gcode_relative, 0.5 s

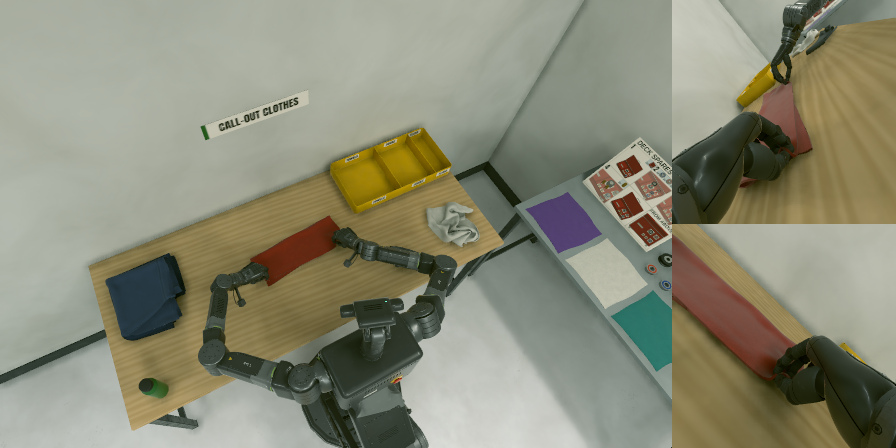R 548 -179 16, 32 9 -94, 91 26 33, 0, tips 19 47 121, 26 57 124, 5 55 124, -13 53 122, -27 55 109. L 538 187 17, 6 -33 -94, -16 93 -33, 0, tips 14 -49 120, 24 -55 125, 4 -56 125, -13 -51 122, -28 -52 110. Base. Camera -142 262 1736, 40 -24 -88, -46 -89 4

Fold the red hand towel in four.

T1 G91 G1 X18.8 Y0.3 Z35.4 A2.5 B1.0 C-3.0 S0.0
T2 G91 G1 X7.2 Y-2.6 Z34.9 A0.3 B-4.9 C2.1 S0.0
T2 M100 (index) 0.5 0.9 0.2
